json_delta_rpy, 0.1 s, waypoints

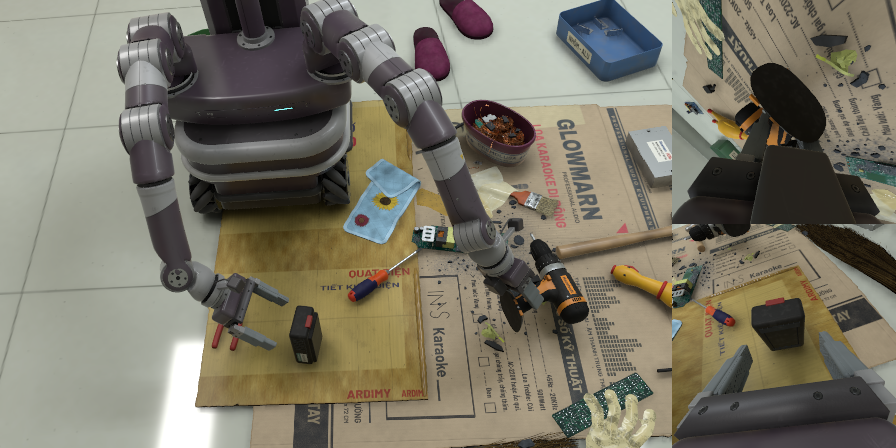R 579 40 110, 15 76 -64, 98 -19 0, 94. L 536 552 96, 10 51 -85, -69 -59 -43, 40. Camera 1331 279 1335, -63 -7 -77, -1 100 -9

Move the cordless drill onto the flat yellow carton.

{"right": {"position": {"x": 0.2, "y": 0.0, "z": -0.2}}, "left": {"position": {"x": 10.5, "y": -80.1, "z": 10.0}, "rotation": {"roll": 0.7, "pitch": 2.6, "yaw": 0.4}, "grip": 0.32}}
